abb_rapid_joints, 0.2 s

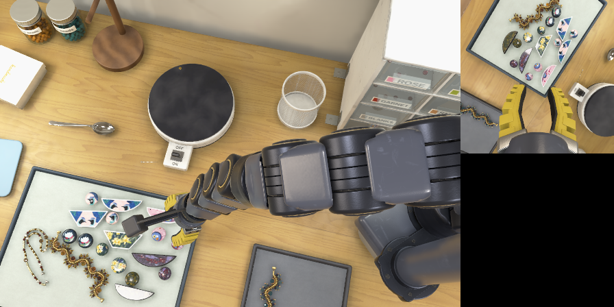R joints -55 11 -9 32 114 5 64, 210 356 131, 16 35 -92, 95 -30 5, 37. Camera 59 346 865, 26 -16 -95, -53 -85 0
MoveAbsJ [-55.2,11.1,-9.4,32.2,114.5,5.2,63.6], vmax, fine, tool0;
g_MoveTo 36.6;

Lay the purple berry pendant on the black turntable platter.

MoveAbsJ [-59.3,12.6,-11.6,31.2,127.6,4.8,68.1], vmax, fine, tool0;
g_MoveTo 34.9;
